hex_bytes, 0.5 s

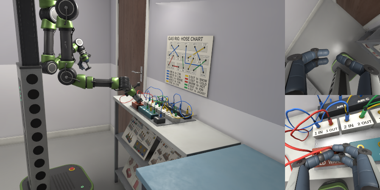R -3 427 1528, 59 73 35, 37 13 -92, 0, tips 0 -5 126, 12 8 131, -12 -2 127. L -500 276 1942, -9 94 33, 87 24 -44, 16, tips 0 17 130, 12 -16 131, -12 -16 130. Base. Camera 1334, 1 24 97, 100 -3 0

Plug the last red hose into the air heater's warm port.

83980F775800800800DA18006998B380093787C8009418728078177FC800800800DF3800800800800800800800800800800800800
